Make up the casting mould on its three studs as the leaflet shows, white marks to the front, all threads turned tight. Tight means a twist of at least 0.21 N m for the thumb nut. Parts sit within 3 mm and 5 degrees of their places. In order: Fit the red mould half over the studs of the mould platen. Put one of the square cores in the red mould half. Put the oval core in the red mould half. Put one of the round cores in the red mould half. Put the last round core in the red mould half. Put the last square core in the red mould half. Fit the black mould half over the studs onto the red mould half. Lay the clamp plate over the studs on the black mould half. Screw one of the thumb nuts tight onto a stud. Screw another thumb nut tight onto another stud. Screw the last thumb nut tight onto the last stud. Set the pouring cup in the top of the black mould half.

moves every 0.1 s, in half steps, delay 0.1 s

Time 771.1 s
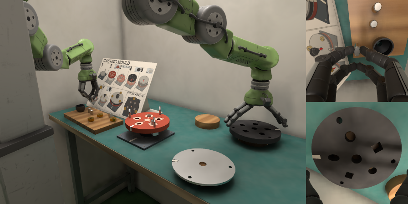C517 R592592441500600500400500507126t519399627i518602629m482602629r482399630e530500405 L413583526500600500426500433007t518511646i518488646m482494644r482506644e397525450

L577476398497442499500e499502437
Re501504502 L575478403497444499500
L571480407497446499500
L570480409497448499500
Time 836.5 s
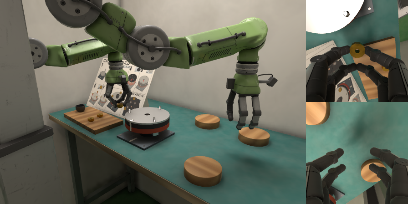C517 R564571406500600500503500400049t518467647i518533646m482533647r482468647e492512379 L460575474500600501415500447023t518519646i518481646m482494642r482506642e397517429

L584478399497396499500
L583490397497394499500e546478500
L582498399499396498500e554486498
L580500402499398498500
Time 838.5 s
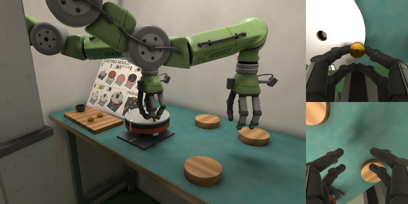C517 R564571406500600500503500400049t518467647i518533646m482533647r482468647e492512379 L494577434500600500562500422023t518519646i518481647m482494642r482506642e417508427

hold
hold
hold
L500502500500504500500t500484493i500525489m500510495r500490495
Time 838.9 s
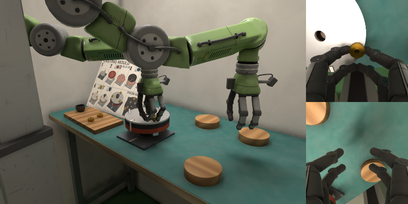C517 R564571406500600500503500400049t518467647i518533646m482533647r482468647e492512379 L494578434500600500562500422023t518519646i518481647m482494642r482506642e417509427

L498502501500510500500t500475488i500536480m500521488r500480488
L498502501500514500500t500474487i500539478m500523486r500477486
L496502501500524500500t500472486i500540477m500524485r500476485
L494500506500562500500
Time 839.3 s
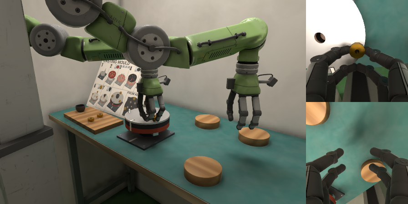C517 R564571406500600500503500400049t518467647i518533646m482533647r482468647e492512379 L494578434500600500558500418021t518518646i518481646m482495641r482505642e417509427

L493500513498600501500
L497502516498618501500
Re500498500 L498502515500620500500e504520505
L502500514500622500500t501473487i500540478m500523486
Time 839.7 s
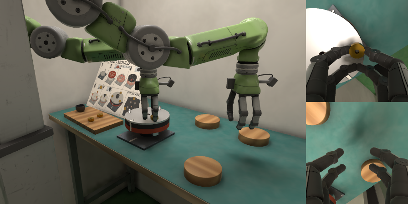C517 R564571406500600500503500400049t518467647i518533646m482533647r482468647e492512379 L493578437500600500499500400021t518518646i518481646m482495641r482505641e416511428

L506502513500622500500
L510502512500622500500
L513502507500622500500
L514502504500624500500i500539478r500477486
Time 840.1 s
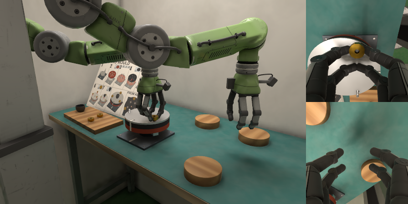C517 R564571406500600500503500400049t518467647i518533646m482533647r482468647e492512379 L494578440500600500422500438021t519518646i518481646m482495641r482505641e418514429

L515502500500622500500
L515502495500622500500
L514500491502622499500
L511500488502622499500
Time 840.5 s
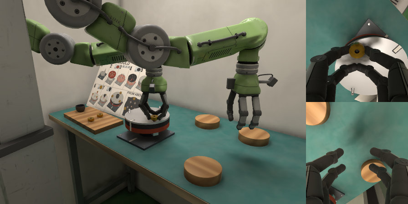C517 R564571406500600500503500400049t518467647i518533646m482533647r482468647e492512379 L498578441500600500403500523021t519518646i518481646m482495641r482505642e421516430

L508502485500622500500
L505502484500622500500
L503502482500622500500
L498502482500622500500
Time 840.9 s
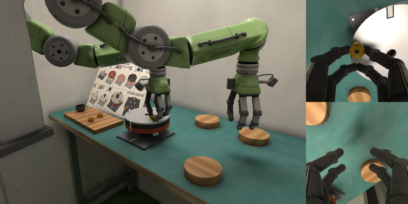C517 R564571406500600500503500400049t518467647i518533646m482533647r482468647e492512379 L501578439500600500457500590021t519518646i518481646m482495641r482505642e424517429

L494502481500624500500
L490502482500622500500
L487502485500620500500t499474488m500522487
L483502486500620500500
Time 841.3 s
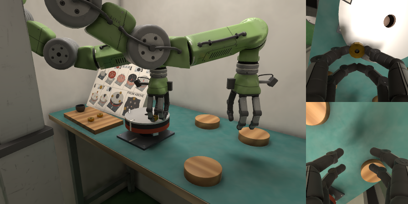C517 R564571406500600500503500400049t518467647i518533646m482533647r482468647e492512379 L501578435500600500545500589021t519518646i518481646m482495641r482505642e424519428

L482502489500622500500
L481502493500622500500
L480502498500620500500
L479502500500620500500i501539479r500478487
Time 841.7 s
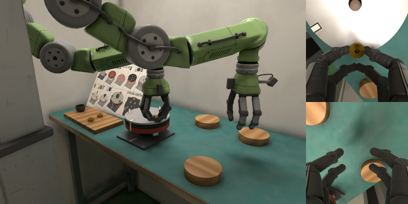C517 R564571406500600500503500400049t518467647i518533646m482533647r482468647e492512379 L498578433500600500598500521021t518518646i518481646m482495641r482505641e421522427

L482502503500612500500
L489502504500572500500
hold
Lt500475489i501538480m500521488
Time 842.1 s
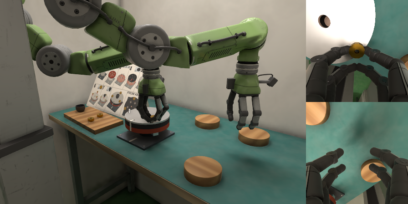C517 R564571406500600500503500400049t518467647i518533646m482533647r482468647e492512379 L495578433500600500586500449021t518518646i518481646m482495641r482505642e418524427

hold
L497498499i501538480r500479488
hold
hold
hold
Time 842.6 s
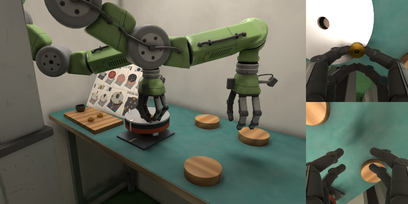C517 R564571406500600500503500400049t518467647i518533646m482533647r482468647e492512379 L495578433500600500585500448021t518518646i518481646m482495642r482505642e418524427

L497498499
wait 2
Lm500520488r500480488
Lt500476489i500536481m500518488r500482488
L497500499500498500500t500488496i500519493m500508495r500492495
L500502500500494500500t500501500i500501500m500497500r500503500
L502502499500478500500i500499500m500496501r500504501
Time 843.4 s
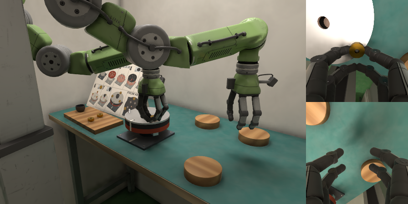C517 R564571406500600500503500400049t518467647i518533646m482533647r482468647e492512379 L495578433500600500586500449022t518519646i518480647m482494641r482506642e418524427

L504502499500456500500t500502500i500499500m500496501r500504501
L508502498500428500500i500499499m500497500r500503500
L512500498500402500500t500502499i500498499m500497500r500503500
L513500500500386500500t500507500i500494500m500487503r500513503
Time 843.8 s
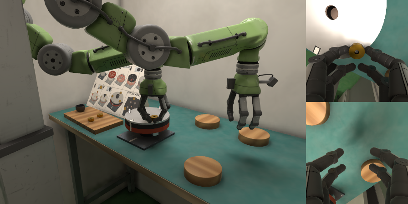C517 R564571406500600500503500400049t518467647i518533646m482533647r482468647e492512379 L497579433500600500599500488028t518521647i518477647m482490642r482510642e420523427

L514498504500380500500t500505500m500486503r500514503
L511498507502380499500t500502500i500498500m500487503r500512503
L509498510502380499500m500493502r500507502
L506498513499380498500
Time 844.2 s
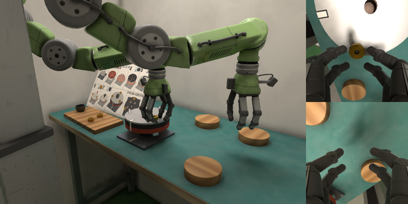C517 R564571406500600500503500400049t518467647i518533646m482533647r482468647e492512379 L500579434500600500572500569037t518526646i518473646m482476645r482523645e423520428

L505498515499380498500i500501500m500498501r500502501
L499500517500380500500
L497500516500380500500
L494498514500382500500
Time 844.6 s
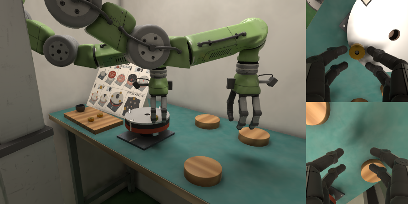C517 R564571406500600500503500400049t518467647i518533646m482533647r482468647e492512379 L501579437500600500490500600036t518526646i518474646m482474646r482526647e424517429

L490498514500382500500e495496504
L485498513500380500500
L484498509500380500500
L481500506500380500500
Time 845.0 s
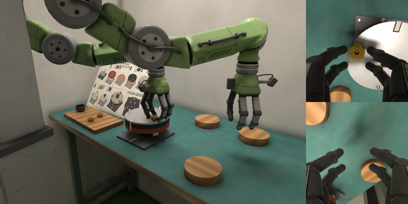C517 R564571406500600500503500400049t518467647i518533646m482533647r482468647e492512379 L499578440500600500416500555036t518526646i518474646m482474646r482526647e423515429

L480500502500380500500
L480498498500382500500
L483498493500382500500
L484500490500380500500
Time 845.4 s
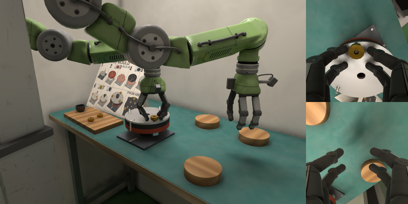C517 R564571406500600500503500400049t518467647i518533646m482533647r482468647e492512379 L495579441500600500405500469036t518526646i518474646m482474646r482526647e419513429

L486500488500380500500e488492495
L487498485500380500500e490496495
Re500500500 L491498484500380500500e494490495
L495500483500380500500
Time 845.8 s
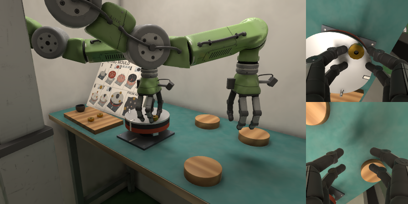C517 R564571406500600500503500400049t518467647i518533646m482533647r482468647e492512379 L493578438500600500465500406036t518526646i518474646m482474646r482526647e417511428

L499500484500380500500
L503498484500380500500
L506498486500382500500
L505498490500412500500
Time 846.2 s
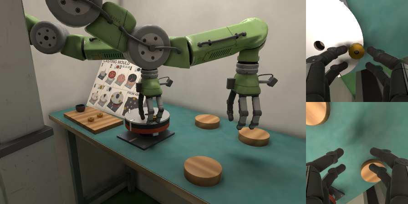C517 R564571406500600500503500400049t518467647i518533646m482533647r482468647e492512379 L494579434500600500552500414036t518526646i518474646m482474646r482526647e417507428

L501498496500460500500
hold
hold
hold
hold
